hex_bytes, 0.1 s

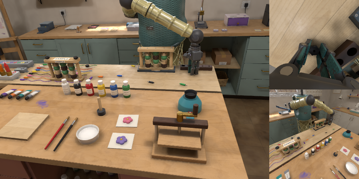R 341 607 1208, -1 100 -1, -20 1 98, 27. Base. Camera 1467, -4 51 86, 100 7 0

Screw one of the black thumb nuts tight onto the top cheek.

8018027D4800800800FFF800800800
